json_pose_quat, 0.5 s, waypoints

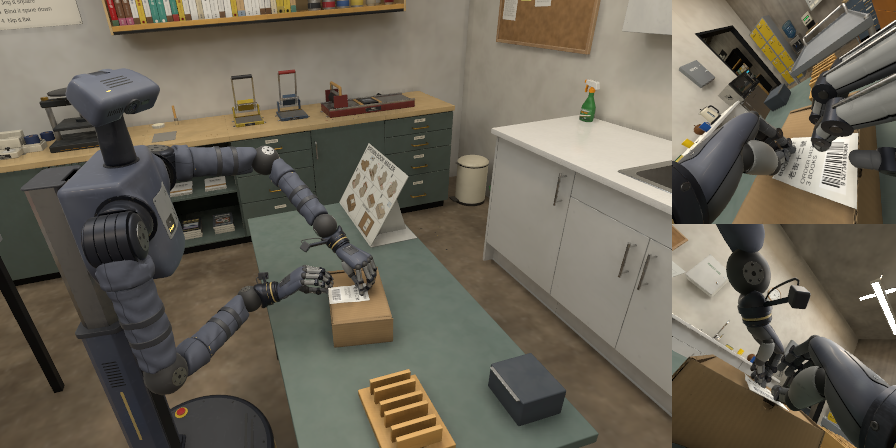R 501 -33 922, 90 -10 -42, 42 -4 91, 22, tips 15 28 125, 21 66 125, 4 65 125, -13 66 122, -27 68 109. L 603 -44 894, 20 -31 -93, -48 80 -37, 0, tips 15 -50 121, 25 -51 126, 4 -49 123, -12 -48 120, -28 -53 109. Base. Camera 396 -1054 1664, 12 87 -47, 98 -17 -6
{"right": {"position": [0.501, -0.033, 0.922], "rotation": [0.401, 0.626, 0.563, 0.361], "gripper": 0.022, "thumb": [0.015, 0.028, 0.125], "index": [0.021, 0.066, 0.125], "middle": [0.004, 0.065, 0.125], "ring": [-0.013, 0.066, 0.122], "little": [-0.027, 0.068, 0.109]}, "left": {"position": [0.603, -0.044, 0.894], "rotation": [0.054, -0.265, 0.946, -0.179], "gripper": 0.000, "thumb": [0.015, -0.050, 0.121], "index": [0.025, -0.051, 0.126], "middle": [0.004, -0.049, 0.123], "ring": [-0.012, -0.048, 0.120], "little": [-0.028, -0.053, 0.109]}, "base": [0.000, 0.000, 0.000]}

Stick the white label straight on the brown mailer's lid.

{"right": {"position": [0.486, -0.070, 0.936], "rotation": [0.363, 0.621, 0.604, 0.343], "gripper": 0.031, "thumb": [0.015, 0.022, 0.125], "index": [0.021, 0.071, 0.125], "middle": [0.004, 0.071, 0.125], "ring": [-0.013, 0.071, 0.122], "little": [-0.027, 0.073, 0.109]}, "left": {"position": [0.595, -0.039, 0.881], "rotation": [0.047, -0.270, 0.948, -0.165], "thumb": [0.018, -0.069, 0.111], "index": [0.020, -0.037, 0.119], "middle": [0.005, -0.043, 0.122], "ring": [-0.013, -0.048, 0.121]}, "base": [0.000, 0.000, -0.001]}
